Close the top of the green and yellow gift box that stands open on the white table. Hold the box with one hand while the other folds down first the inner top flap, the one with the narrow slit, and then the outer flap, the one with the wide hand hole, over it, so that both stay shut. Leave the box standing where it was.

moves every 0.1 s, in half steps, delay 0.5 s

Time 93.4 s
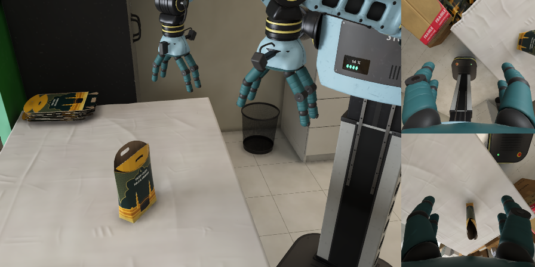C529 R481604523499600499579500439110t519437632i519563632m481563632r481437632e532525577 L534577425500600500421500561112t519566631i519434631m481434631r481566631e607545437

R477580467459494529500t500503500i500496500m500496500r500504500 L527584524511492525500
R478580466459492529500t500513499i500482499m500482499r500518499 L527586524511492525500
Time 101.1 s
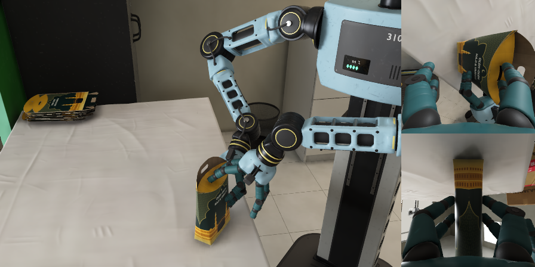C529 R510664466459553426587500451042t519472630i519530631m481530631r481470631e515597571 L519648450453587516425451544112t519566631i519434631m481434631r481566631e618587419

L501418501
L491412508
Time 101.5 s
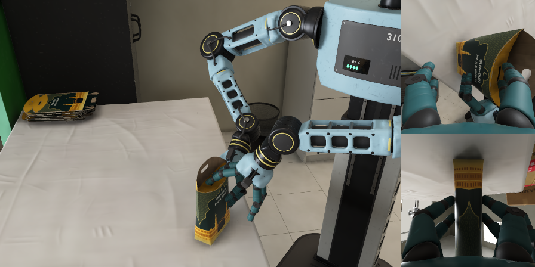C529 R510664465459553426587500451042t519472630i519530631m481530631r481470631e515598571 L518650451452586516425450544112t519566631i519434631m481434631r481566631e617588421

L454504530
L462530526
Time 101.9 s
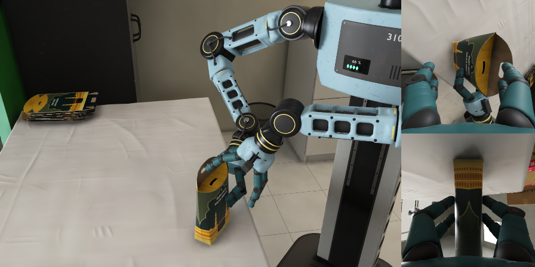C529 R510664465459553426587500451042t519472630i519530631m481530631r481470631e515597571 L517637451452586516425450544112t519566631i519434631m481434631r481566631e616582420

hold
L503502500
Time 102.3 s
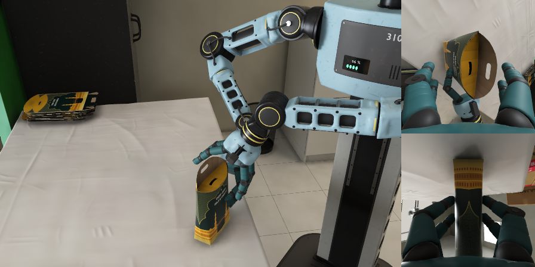C529 R510664466459553426587500451042t519472630i519530631m481530631r481470631e515598571 L510639456453587516425451544112t519566631i519434631m481434631r481566631e610583427

L517502493
L532504485
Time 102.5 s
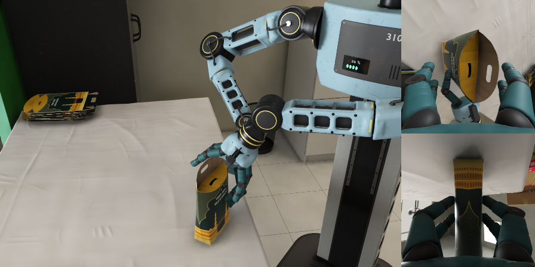C529 R510664465459553426587500451042t519472630i519530631m481530631r481470631e515598571 L509640456452586516425450544112t519566631i519434631m481434631r481566631e610583427

L538506480
L534510481
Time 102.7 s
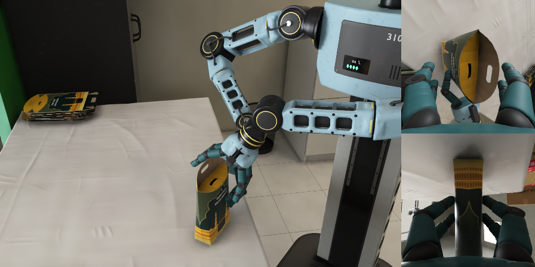C529 R510664465459553426587500451042t519472630i519530631m481530631r481470631e515598571 L509640456452586516425450544112t519566631i519434631m481434631r481566631e610583427

L529514485
L528518486
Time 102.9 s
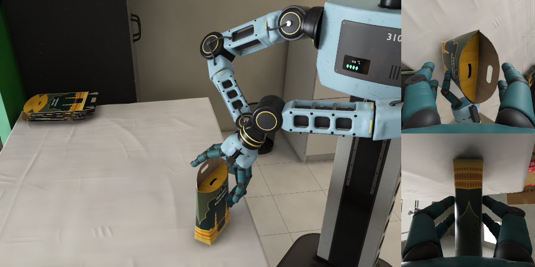C529 R510664466459553426587500451042t519472630i519530631m481530631r481470631e515598571 L510640456452586516425450544112t519566631i519434631m481434631r481566631e610584427

L526524487
L525528486
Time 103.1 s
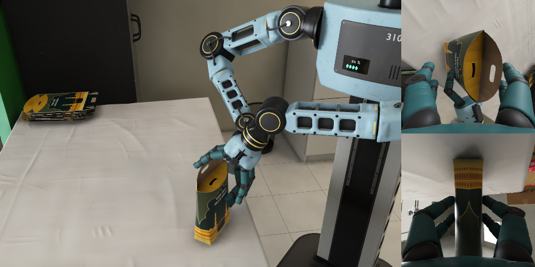C529 R510664466459553426587500452042t519472630i519530631m481530631r481470631e515598571 L513641454452586516425450544112t519566631i519434631m481434631r481566631e613584424

L522532486
L518532490
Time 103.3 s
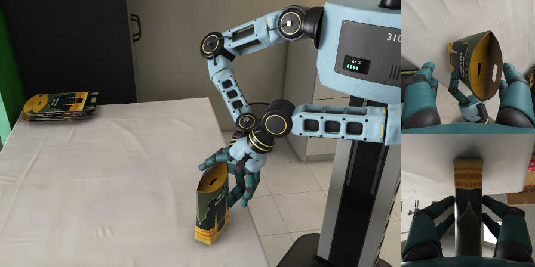C529 R510664465459553426587500452042t519472630i519530631m481530631r481470631e515598571 L515642453452586516425450544112t519566631i519434631m481434631r481566631e614584422

L513524494
hold
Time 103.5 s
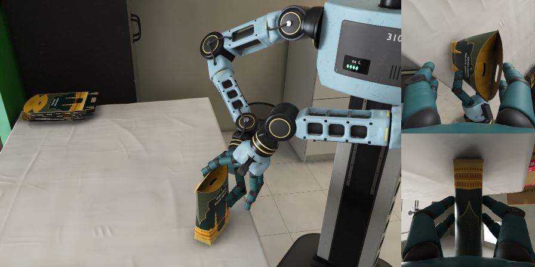C529 R510664466459553426587500451042t519472630i519530631m481530631r481470631e515597571 L517644452452586516425450544112t519566631i519434631m481434631r481566631e616585421

L506504500
hold
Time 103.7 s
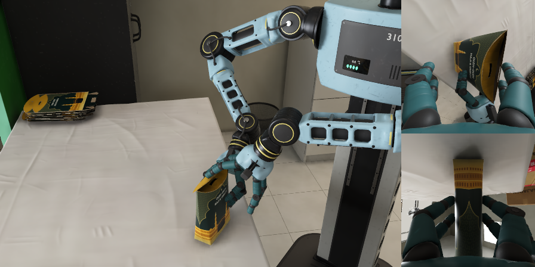C529 R510664466459553426587500451042t519472630i519530631m481530631r481470631e515597571 L519646450452586516425450544112t519566631i519434631m481434631r481566631e618586420

hold
L506472500
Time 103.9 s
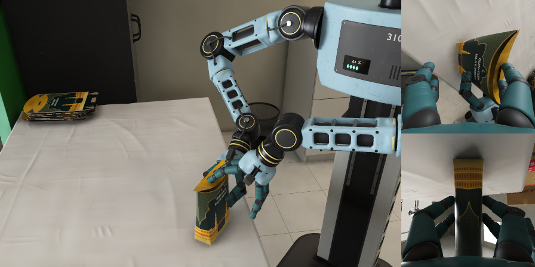C529 R510664465459553426587500451042t519472630i519530631m481530631r481470631e515597571 L520649450452586516425450544112t519566631i519434631m481434631r481566631e618587419

R499498501 L509446498
R480494510 L519422494
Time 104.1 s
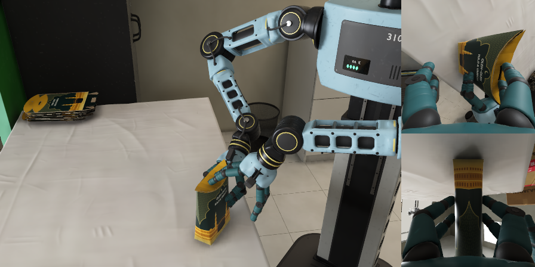C529 R510664466459553426587500451042t519472630i519530631m481531631r481470631e515598571 L520650449452586516425450544112t519566631i519434631m481434631r481567631e619588419

R453492523 L529416490
R420492536 L544422483
R397494546 L555432478e546462459
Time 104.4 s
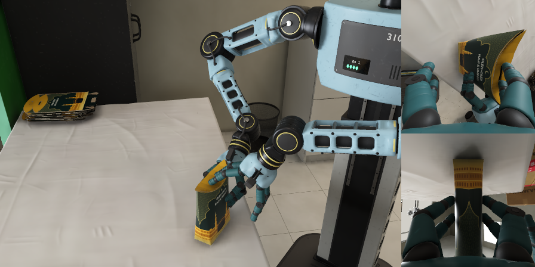C529 R510664466459553426587500451042t519472630i519530631m481530631r481470631e515598571 L520650450452586516425450544112t519566631i519434631m481434631r481567631e619587419

R382496554 L558450475
R378496555 L554466479
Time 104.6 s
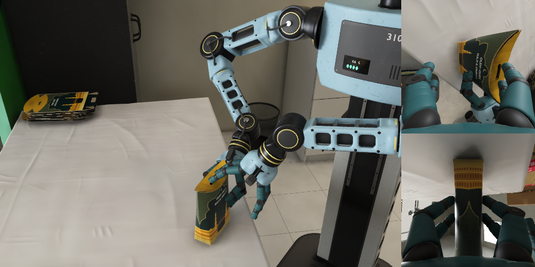C529 R510664466459553426587500452042t519472630i519530631m481530631r481470631e515597571 L520645449452586516425450544112t519566631i519434631m481434631r481567631e620585417

R376498556 L536482487
R376498556 L520492493
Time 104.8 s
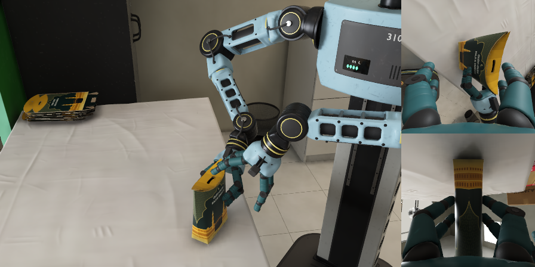C529 R505663467459553426587500452042t519472630i519530631m481530631r481470631e514593573 L523638448452586516425450544112t519566631i519434631m481434631r481566631e623582414

R373498556
R378500555
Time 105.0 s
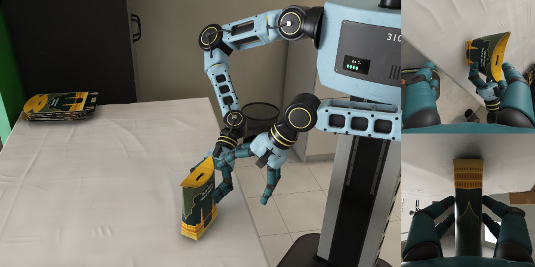C529 R496663471459553426588500452042t519472630i519530631m481530631r481470631e513588575 L527633447452586516425450544112t519566631i519434631m481434631r481566631e627579411

R396504549
R424506541
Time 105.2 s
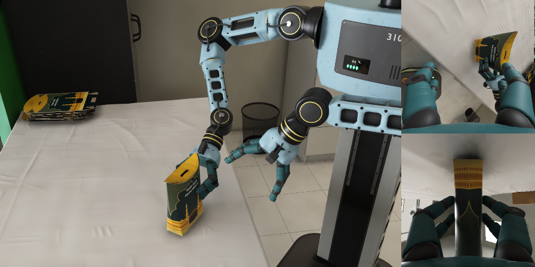C529 R486663475459553426588500452042t519472630i519530631m481530631r481470631e513585576 L531630445452586516425450544112t519566631i519434631m481434631r481566631e630577409

R453506528
hold
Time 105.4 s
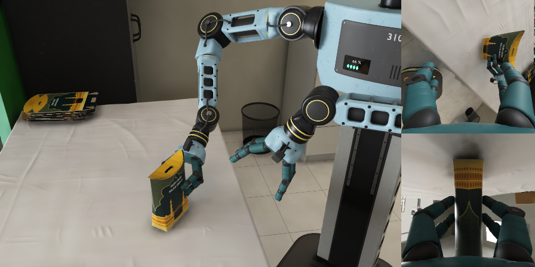C529 R476663479459553425588500452042t519472630i519530631m481530631r481470631e513583577 L532630444452586516425450544112t519566631i519434631m481434631r481566631e631577408

hold
hold
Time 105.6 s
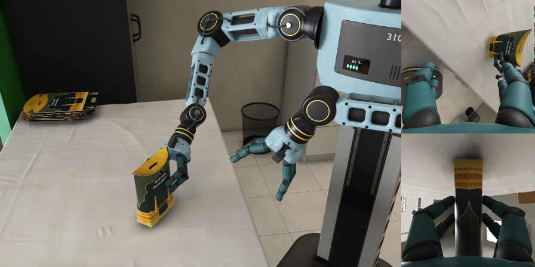C529 R466663483460553425588500452042t519472630i519530631m481530631r481470631e513583577 L532630444452586516425450544112t519566631i519434631m481434631r481566631e631577408

hold
hold
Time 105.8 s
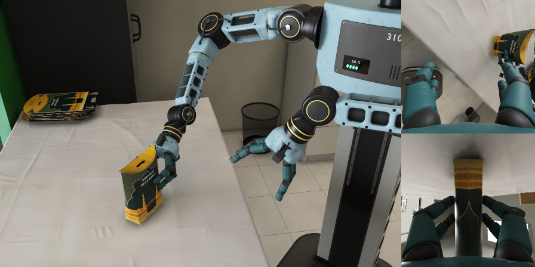C529 R459663486459553426588500452042t519472630i519530631m481530631r481470631e513585577 L533630444452586516425450544112t519566631i519434631m481434631r481566631e631577408

Rt500503499i500495499m500495499r500505499
Rt500499500i500499500m500499500r500499500
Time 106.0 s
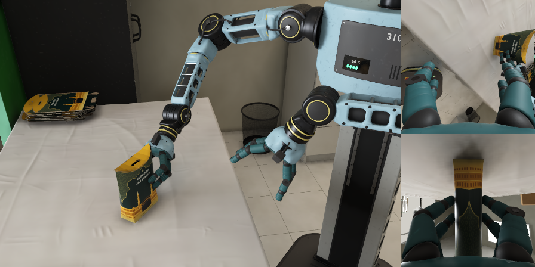C529 R458664488459553426588500452042t519472630i519530631m481530631r481470631e513585577 L533630444452586516425450544112t519566631i519434631m481434631r481566631e631577408

Rt500498500i500502500m500502500r500498500
Rt500496500i500504500m500504500r500496500
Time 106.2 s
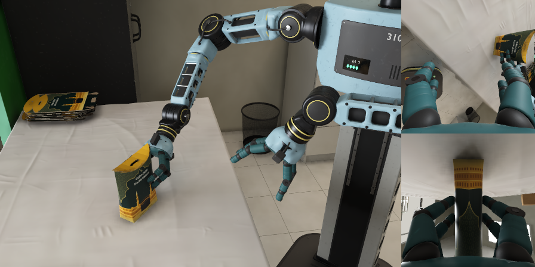C529 R457664488459553426587500451042t519472630i519530631m481531631r481470631e513585577 L533630444452586516425450544112t519566631i519434631m481434631r481566631e631577408

Rt500489500i500511500m500510500r500490500
R503498500t500484501i500516500m500516500r500485500
Ri500512500m500512500r500488500
Rt500493500m500506500r500493500
hold
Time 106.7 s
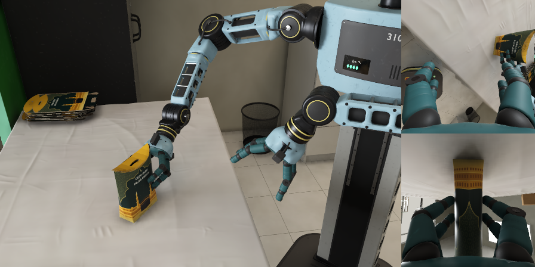C529 R457664488459553426587500451046t519469630i519532631m481533631r481468631e513585577 L533630444452586516425450544112t519566631i519434631m481434631r481566631e631577408

hold
R512488513
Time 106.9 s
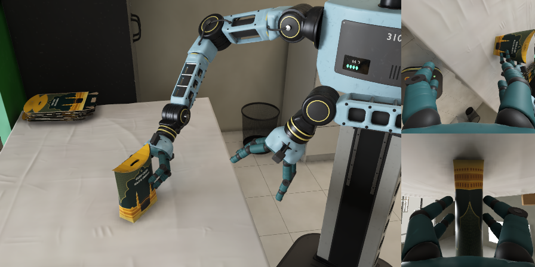C529 R457664488459553426587500452062t519461631i519539631m481540631r481461631e514585577 L533630444452586516425450544112t519566631i519434631m481434631r481566631e631577408

R525470537
R540448563
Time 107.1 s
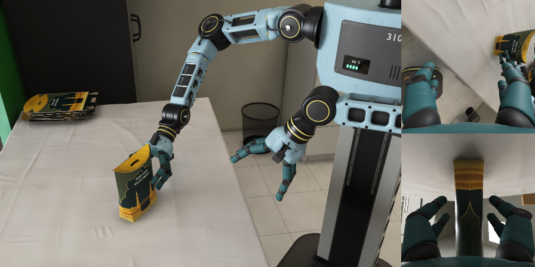C529 R457664488459553426587500452075t519454631i519545631m481546631r481454631e513585577 L533630444452586516425450544112t519566631i519434631m481434631r481566631e631577408

R552430583
R554424586e501346492
R549428577
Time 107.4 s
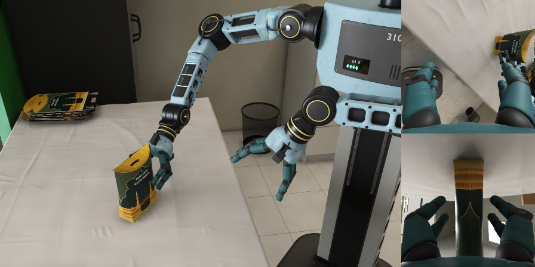C529 R457664488459553426587500452076t519454631i519546631m481546631r481454631e513584577 L533630444452586516425450544112t519566631i519434631m481434631r481566631e631577408

R535444557
R522466534
